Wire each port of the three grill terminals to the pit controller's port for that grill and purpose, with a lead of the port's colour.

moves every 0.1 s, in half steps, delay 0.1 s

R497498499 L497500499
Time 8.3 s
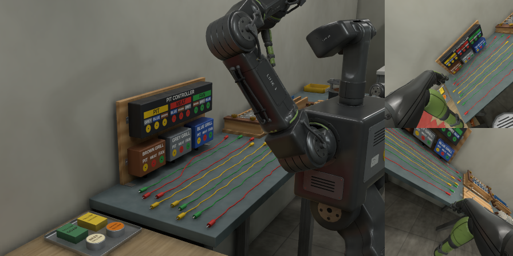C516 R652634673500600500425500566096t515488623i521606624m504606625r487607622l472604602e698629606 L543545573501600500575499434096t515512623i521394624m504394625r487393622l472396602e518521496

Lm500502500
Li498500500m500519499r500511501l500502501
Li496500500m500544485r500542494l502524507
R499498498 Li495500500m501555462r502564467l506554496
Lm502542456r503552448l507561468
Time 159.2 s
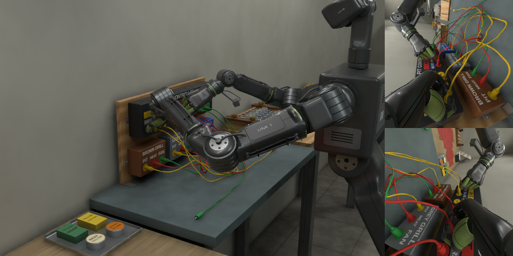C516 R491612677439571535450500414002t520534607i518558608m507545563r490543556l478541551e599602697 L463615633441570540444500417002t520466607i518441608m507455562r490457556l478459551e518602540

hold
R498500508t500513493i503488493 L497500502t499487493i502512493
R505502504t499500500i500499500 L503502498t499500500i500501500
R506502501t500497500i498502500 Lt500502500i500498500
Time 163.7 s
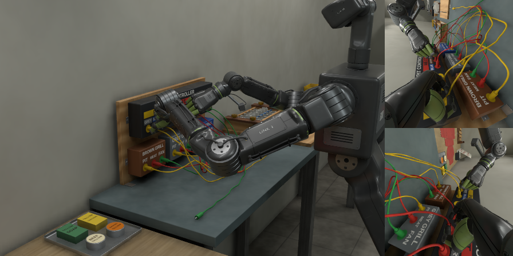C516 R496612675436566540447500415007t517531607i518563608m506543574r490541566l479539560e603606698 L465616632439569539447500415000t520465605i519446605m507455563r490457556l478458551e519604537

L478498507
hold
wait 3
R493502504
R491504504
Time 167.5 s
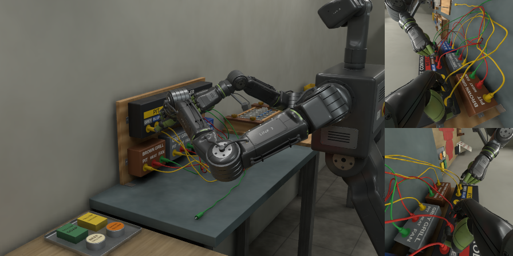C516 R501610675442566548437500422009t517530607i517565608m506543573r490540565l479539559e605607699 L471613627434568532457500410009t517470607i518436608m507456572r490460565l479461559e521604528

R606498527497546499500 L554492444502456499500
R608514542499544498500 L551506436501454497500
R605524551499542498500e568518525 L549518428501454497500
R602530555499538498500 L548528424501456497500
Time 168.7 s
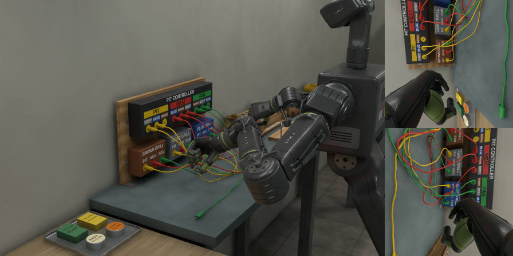C516 R569632710500569572400498502009t518530607i518564608m506543574r490540566l479539560e659615709 L499636574439570463553502415009t518470606i518436608m507456574r490460566l479461559e543607496

R580566558498542497500 L519570445499454498500
R572572553499544498500 L515570453499456498500
R553568542500542500500 L508562468501462497500e517546522
R535558528500536500500e500524486 L505550482500468500500
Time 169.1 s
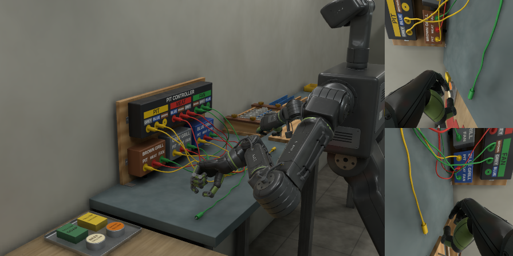C516 R585647721523570568406499533009t518530607i518564608m506543574r490540566l479539560e669615706 L503651564455571446577501437009t518470606i518436608m507456574r490460566l479461559e549616498

R518544512499528498500 L502536492500476500500
R506528506499518498500 L501524497499484498500
R501514502500510500500 L499512498499492498500
L502502499
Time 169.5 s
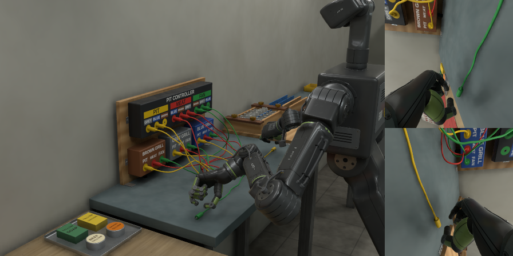C516 R588655723533571563412500547009t518530607i518564608m506543574r490540566l479539560e667620704 L504657562463571440585500447009t518470606i518436608m507456574r490460566l479461559e550623502

R501498497500500500500
hold
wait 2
R503496498
R505494497 L499498498
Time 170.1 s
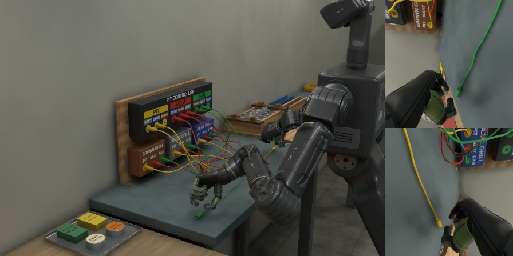C516 R588655723533571563412500547009t518530607i518564608m506543574r490540566l479539560e667620704 L504657562463571440585500447009t518470606i518436608m507456574r490460566l479461559e550623502

R505494497
hold
hold
R501516502500506500500 L498516501501498502500
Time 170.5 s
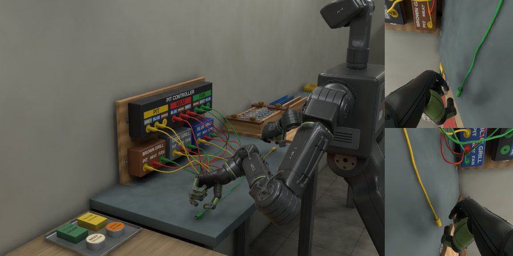C516 R588654723533571563412500547009t518530607i518564608m506543574r490540566l479539560e667620704 L504657562463571440585500447009t518470606i518436608m507456574r490460566l479461559e550622502

R503532505500510500500 L498534504501496502500
R502536503500508500500 L498536504500496500500
R503530501 L500530500
R502522499 L502522499
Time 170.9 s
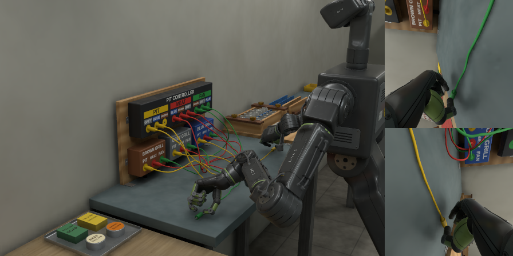C516 R589660723536571561414500551009t518530607i518564608m506543574r490540566l479539560e666623702 L503663563464571439586501449009t518470606i518436608m507456574r490460566l479461559e552625504

R502514499 L502514499
R502506499
Rt500501500 L502506499t501500501
hold
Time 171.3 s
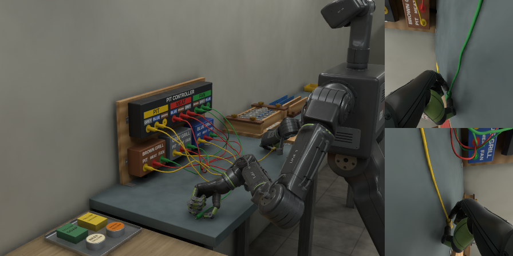C516 R589663723536571561414499551008t517530606i518564608m506543574r490540566l479539560e666624701 L503666563464571439586501449009t517470606i518436607m507456574r490460566l479461559e553626504

hold
Rt501504500i501495500 L502504499t501496501i500504501
R502502499
L502504499i501505500
R502502499t500502500i500495500 L503504498t501497500i501506500
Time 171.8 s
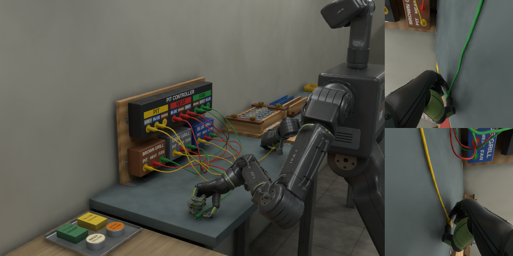C516 R589663724536571561414499551003t517534606i518561608m506543574r490540566l479539560e667624701 L503665563463571439586501449004t517466606i518438608m507456574r490460566l479461559e552626504

Rt500498500i500499500
Rt500501499i500497499m500500499r500500499l500500499 Lt501502500i500501500
Rt501505497i501494497m500500497r500500497l500500497 Lt501499499i501503498m500500499r500500499l500500499
Rt501508496i501492496 Lt501496497i501507496m500500497r500500497l500500497
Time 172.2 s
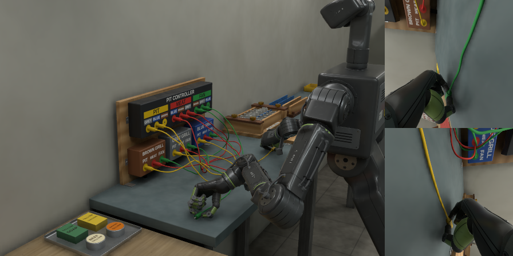C516 R589663724536571561414499551002t517534605i518559607m506543573r490540565l479539559e666624701 L503665563463571439586501449004t517466606i518439608m507456574r490460566l479461559e553626504

Rm500500497r500500497l501500497 Lt501493496i502509495
Rt501508497i502491496m500500497r500500497l501501497 Lm500500497r500500497l501499497
Rm500500497 Lt501492497i501509496m500500497r500500497l501499498
Rm500500497r500500497l500500498 Lm500500497l501499498
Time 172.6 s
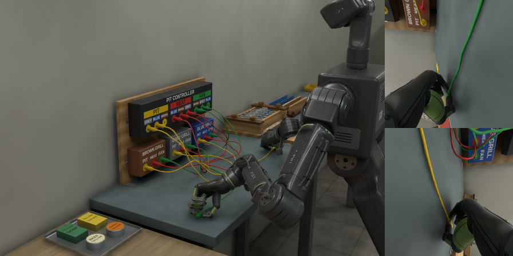C516 R589663724536571561414499551002t518534605i518559607m506543570r491540561l479539555e666624701 L503665563464571439586501449002t517465605i518440607m507456571r490460562l479460556e553626504

Rm500500497r500500497l500500498 Li502509496m500500497r500500497l500500498
Lm500500497l500500498
Rt501508496m500500497r499501498l500501498 Lm500500497r500499497l500500498
R501500497
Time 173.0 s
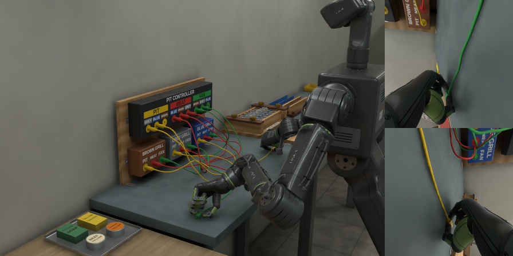C516 R589662724536571561414499552002t518535606i519559607m506543566r490540558l479540553e666624701 L503665563464571439586501449002t517465605i519440607m507456566r491460559l479460553e553626504

R501492497 Li501510496m500500497l500499498
R501480497t501509496i501490495m500501498r500501499l500501499 Lr499499498
R499456498t501508497i501491496
R493434493500494500500t500505498i500494497r500501499l500501499 Lm500499499r499499499l500499499
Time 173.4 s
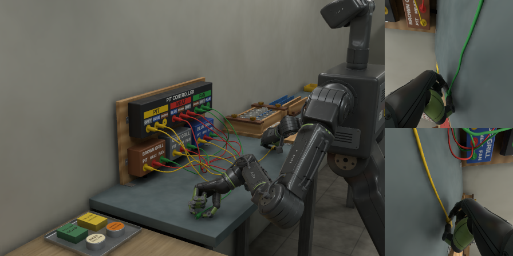C516 R589658723536571561414500551002t518534606i518559608m506544563r490541557l478541551e666623702 L503665563464571439586501449002t517465606i518440608m507456563r490458556l478459551e553626504

R483412480500482500500t500504498i501495498m500501499r500501499e490470525
R470396465500468500500r500502499
R454398451500462500500
R442410440500462500500
